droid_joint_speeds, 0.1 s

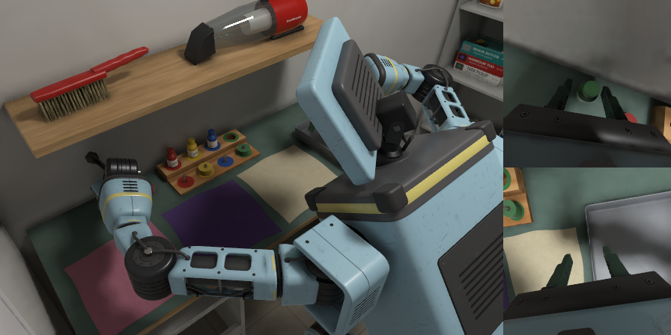R joints 136 45 -78 116 -96 95 -116, 542 -186 114, 31 3 -95, 9 -100 0, 57. L joints 130 55 -90 74 -110 55 -146, 754 452 45, 64 8 -77, 14 -99 1, 55. Torso joints 190. Base. Camera -160 636 881, 59 -46 -67, -62 -78 -1

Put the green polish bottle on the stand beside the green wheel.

[0.00, 0.00, 0.00, 0.00, 0.00, 0.00, 0.00, 0.48, 0.00, -0.01, 0.00, -0.01, 0.01, 0.00, -0.01, 0.54, 0.000, 0.000, 0.000, 0.00]
